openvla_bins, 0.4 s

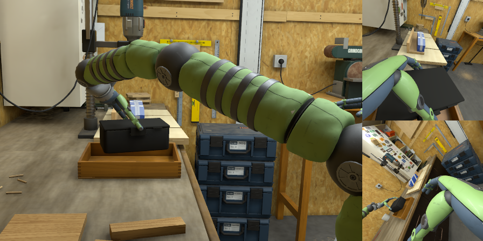R 509 -28 1236, -95 25 -20, -24 -16 96, 118, tips 15 -28 141, 23 110 144, 6 110 144. L -148 11 1283, 58 75 31, 31 15 -94, 118, tips 15 25 142, 22 -114 143, 6 -116 142. Camera 413, 3 -98 -19

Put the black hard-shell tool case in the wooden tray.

128 128 128 128 128 128 255 128 128 128 128 128 128 128 128 128 126 162 135 125 128 128 239 128 128 128 128 128 128 128 128 128
